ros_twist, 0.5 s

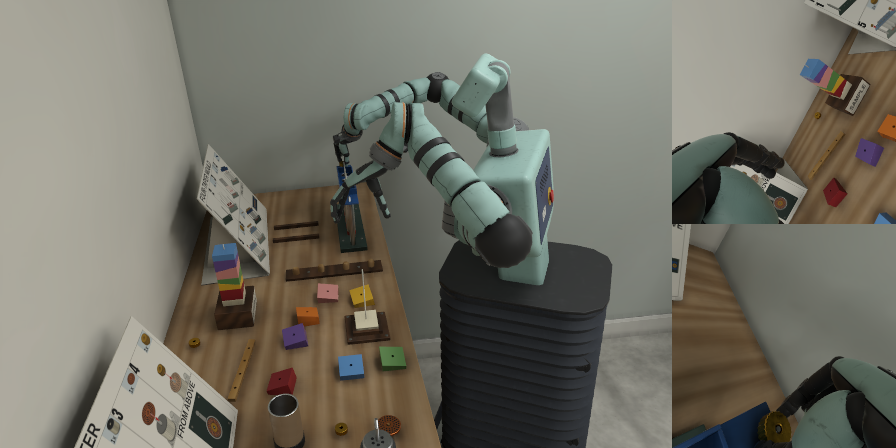R 586 -197 1050, -1 1 -100, 79 -61 -1, 11, tips 13 23 104, 13 56 105, 6 38 53. L 248 420 1222, -9 20 -98, -93 -37 1, 81, tips 13 10 103, 18 -89 104, 3 -90 105. Base. Camera -176 1335 1748, 41 -78 -47, -90 -42 -9

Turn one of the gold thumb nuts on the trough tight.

right_twist: {linear: {x: 0.000, y: 0.001, z: 0.000}, angular: {x: -0.01, y: -0.01, z: -1.39}}
right_gripper: {position: 0.000}
right_thumb: {thumb_x: 0.000, thumb_y: 0.000, thumb_z: 0.000}
right_index: {index_x: -0.001, index_y: -0.001, index_z: 0.000}
right_middle: {middle_x: 0.000, middle_y: 0.000, middle_z: 0.000}
left_twist: {linear: {x: 0.000, y: 0.001, z: -0.001}, angular: {x: 0.00, y: 0.00, z: 0.00}}
left_gripper: {position: 0.081}
left_thumb: {thumb_x: 0.000, thumb_y: 0.000, thumb_z: 0.000}
left_index: {index_x: 0.000, index_y: 0.000, index_z: 0.000}
left_middle: {middle_x: 0.000, middle_y: 0.000, middle_z: 0.000}
cmd_vel: {linear: {x: 0.000, y: 0.000}, angular: {z: 0.000}}
